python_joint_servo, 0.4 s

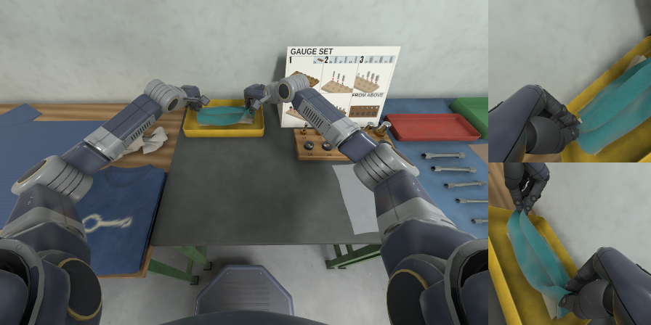R joints 18 68 -66 58 65 -45 -7, 695 -19 107, 20 17 -96, 75 60 26, 0, tips 15 39 126, 17 49 125, 4 47 125, -13 47 122, -28 49 109. L joints 36 69 -76 72 40 -49 32, 702 182 106, 26 -3 -96, -96 13 -27, 0, tips 16 -48 123, 24 -54 127, 4 -48 125, -12 -47 122, -28 -49 110. Torso joints 571. Base. Head 0 54. Camera 108 0 582, 58 0 -82, 0 -100 0
right.servo_j([0.315, 1.184, -1.150, 1.020, 1.126, -0.785, -0.128])
right.gripper.move(0.000)
right.move_thumb(0.015, 0.039, 0.126)
right.move_index(0.017, 0.049, 0.125)
right.move_middle(0.004, 0.047, 0.125)
right.move_ring(-0.013, 0.047, 0.122)
right.move_little(-0.028, 0.049, 0.109)
left.servo_j([0.632, 1.205, -1.329, 1.250, 0.702, -0.847, 0.565])
left.gripper.move(0.000)
left.move_thumb(0.016, -0.048, 0.123)
left.move_index(0.024, -0.054, 0.127)
left.move_middle(0.004, -0.048, 0.125)
left.move_ring(-0.012, -0.047, 0.122)
left.move_little(-0.028, -0.049, 0.110)
torso.move(0.571)
base.move(0.000, 0.000, 0.000)
head.move(0.001, 0.950)

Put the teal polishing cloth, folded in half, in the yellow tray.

right.servo_j([0.286, 1.165, -1.141, 0.951, 1.081, -0.707, -0.108])
right.move_thumb(0.017, 0.063, 0.116)
right.move_index(0.019, 0.037, 0.120)
right.move_middle(0.005, 0.041, 0.122)
left.servo_j([0.577, 1.191, -1.318, 1.147, 0.675, -0.763, 0.550])
left.move_thumb(0.017, -0.064, 0.115)
left.move_index(0.020, -0.039, 0.121)
left.move_middle(0.005, -0.043, 0.122)
left.move_ring(-0.012, -0.048, 0.122)
